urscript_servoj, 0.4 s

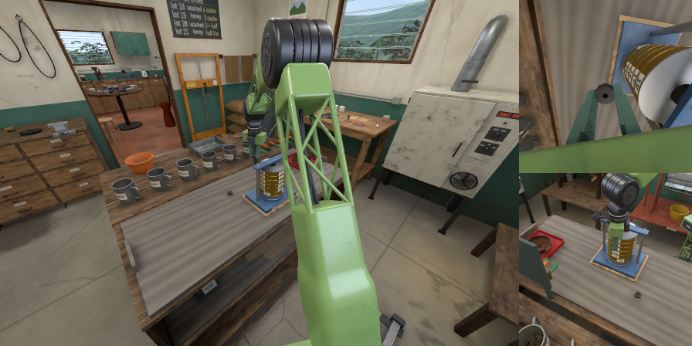R joints -4 33 91 0 56 -140, 883 53 217, 0 0 -100, -59 -80 0, 27. Torso joints 619. Base. Head -10 33. Camera 28 179 681, 83 -15 -55, -18 -98 0
servoj([-0.0640, 0.5737, 1.5804, 0.0001, 0.9827, -2.4415])
rq_move(190)
set_torso([0.619])
set_base([0.000, 0.000, 0.0000])
set_head([-0.1764, 0.5763])

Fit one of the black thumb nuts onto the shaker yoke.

servoj([0.0285, 0.5072, 1.5575, 0.0028, 1.0802, -2.7097])
rq_move(254)
